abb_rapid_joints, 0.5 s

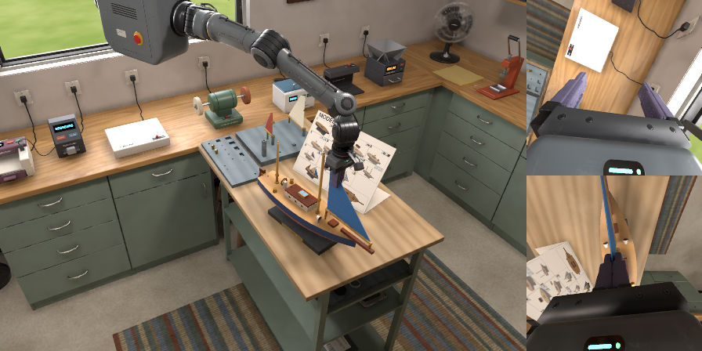R joints 71 102 -130 46 -43 43 -25, 5 -855 315, 1 4 -100, -97 26 0, 5. L joints -24 129 0 128 -63 26 124, 266 428 459, -34 5 -94, 21 98 -3, 94. Torso joints 774. Base. Camera -1086 -1342 1237, 64 47 -61, 59 -81 0
T_ROB_R: MoveAbsJ [70.6,101.9,-130.2,45.9,-43.3,42.5,-25.1], vmax, fine, tool0;
T_ROB_R: g_MoveTo 5.3;
T_ROB_L: MoveAbsJ [-23.6,129.4,0.3,128.1,-62.7,25.8,123.9], vmax, fine, tool0;
T_ROB_L: g_MoveTo 94.0;
Set_torso [774.3];
Set_base [0.0,0.0,0.0];

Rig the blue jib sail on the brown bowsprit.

T_ROB_R: MoveAbsJ [71.1,101.8,-131.3,46.0,-42.4,42.6,-24.4], vmax, fine, tool0;
T_ROB_R: g_MoveTo 0.0;
Set_base [0.2,0.0,0.0];
